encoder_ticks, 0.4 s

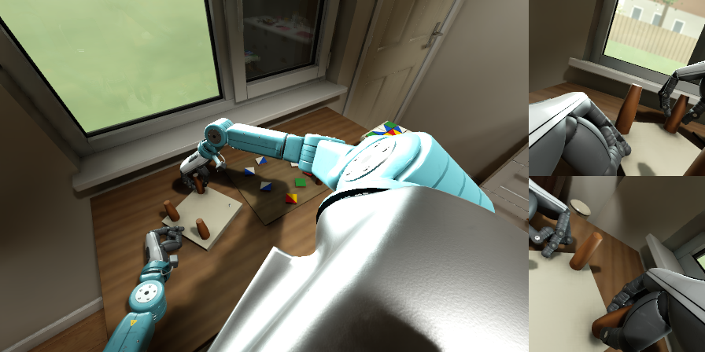R joints 39 48 -33 80 70 -57 -27, 543 -342 848, -1 -1 -100, 81 59 -1, 19, tips 15 30 124, 22 63 125, 4 65 125. L joints 38 -6 -69 52 -69 -12 167, 498 -200 809, 12 -88 -46, -99 -6 -15, 0, tips 21 -44 80, 19 -36 119, 6 -43 74. Torso joints 327. Base. Head -57 47. Camera 102 -67 1384, 37 -58 -73, -84 -54 0
2486,2597,1670,2960,2850,1400,1739,19,15,30,124,22,63,125,4,65,125,2476,1976,1263,2638,1265,1906,3943,0,21,-44,80,19,-36,119,6,-43,74,327,0,0,2048,1394,2578

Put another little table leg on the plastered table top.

2370,2467,1798,3128,2288,1232,2454,5,18,46,120,20,54,122,4,59,123,2473,1975,1264,2628,1254,1905,3944,0,22,-45,81,16,-46,123,6,-43,74,326,0,0,2048,1394,2578
